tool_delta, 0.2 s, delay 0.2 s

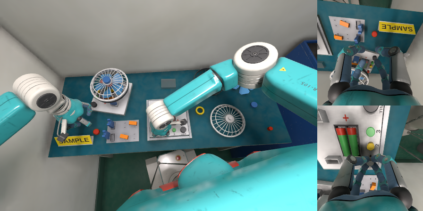R -3 639 143, 1 100 1, -66 1 -75, 10, tips 0 -11 121, 11 0 122, 0 12 122, -12 0 122. L -289 512 157, 0 100 0, -60 0 -80, 35, tips 0 25 123, 24 0 124, 0 -24 123, -24 0 124. Base. Camera 694, -2 93 38, 100 2 0

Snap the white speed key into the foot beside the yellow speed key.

R502500510496501500490t500526480i463500464m500462463r538500463 L500500500500500500501t500500501i500500500m500500500r500500500 B500500500
